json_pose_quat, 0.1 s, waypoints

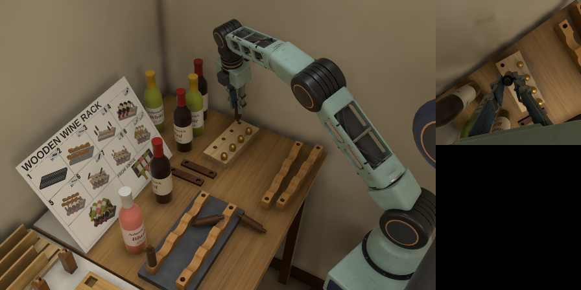R 659 -58 136, 2 -17 -98, -100 -1 -1, 21. Base. Camera -145 724 1070, 53 -47 -71, -65 -76 0
{"arm": {"position": [0.659, -0.058, 0.136], "rotation": [0.057, 0.709, -0.700, 0.067], "gripper": 0.021}, "base": [0.000, 0.000, 0.000]}

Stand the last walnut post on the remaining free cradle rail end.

{"arm": {"position": [0.613, 0.015, 0.155], "rotation": [0.058, 0.735, -0.672, 0.068], "gripper": 0.013}}
